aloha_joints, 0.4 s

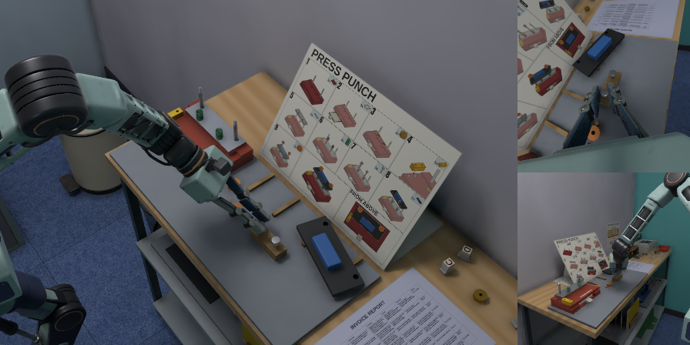R joints 36 44 40 120 68 -54 135, 574 -164 72, 47 -52 -71, -74 -67 0, 18. Torso joints 370. Base. Camera 210 -821 1117, 31 56 -76, 87 -49 0
[0.634, 0.769, 0.705, 2.097, 1.179, -0.942, 2.354, 0.13, 0.370, 0.000, 0.000, 0.000]

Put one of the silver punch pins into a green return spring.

[0.639, 0.747, 0.713, 2.101, 1.200, -0.934, 2.338, 0.09, 0.370, 0.000, 0.000, 0.000]
